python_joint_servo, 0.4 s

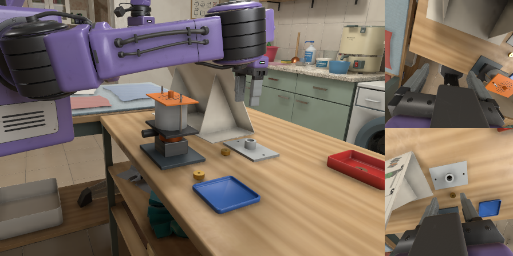R joints 101 39 86 75 -42 -117 90, 594 -228 157, -1 1 -100, -25 -97 0, 54. L joints 155 19 34 95 -4 -89 62, 490 145 259, 0 0 -100, 0 -100 0, 94. Torso joints 672. Base. Camera -65 -711 328, 65 70 -31, 74 -68 2
right.servo_j([1.765, 0.672, 1.500, 1.309, -0.737, -2.049, 1.573])
right.gripper.move(0.054)
left.servo_j([2.698, 0.329, 0.600, 1.652, -0.066, -1.559, 1.076])
left.gripper.move(0.094)
torso.move(0.672)
base.move(0.000, 0.000, 0.000)

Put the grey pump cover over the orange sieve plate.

right.servo_j([1.604, 0.655, 1.515, 1.235, -0.936, -1.878, 1.426])
left.servo_j([2.698, 0.330, 0.599, 1.655, -0.067, -1.557, 1.075])
torso.move(0.673)
